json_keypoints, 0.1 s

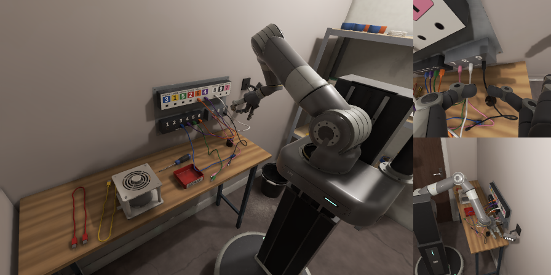R -177 -629 1034, 40 -55 -73, -87 2 -49, 19, tips 0 -22 157, 30 125 157, 0 20 160, -30 125 157. Base. Camera 655 163 1562, -52 -66 -55, -81 58 7
{"arm": {"points": [-224.2, -562.9, 1121.6, -159.8, -629.6, 1043.0, -193.5, -628.9, 1024.3], "thumb": [0.0, -22.1, 157.5], "index": [30.3, 124.7, 157.0], "middle": [0.0, 19.7, 160.0], "ring": [-30.3, 124.8, 156.5]}, "base": [0.0, 0.0, 0.000]}

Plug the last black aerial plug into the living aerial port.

{"arm": {"points": [-217.2, -555.8, 1127.7, -159.7, -622.2, 1044.0, -192.4, -620.7, 1028.3], "thumb": [0.0, -20.1, 157.5], "index": [30.3, 125.0, 157.2], "middle": [0.0, 17.7, 159.0], "ring": [-30.3, 123.8, 157.6]}}
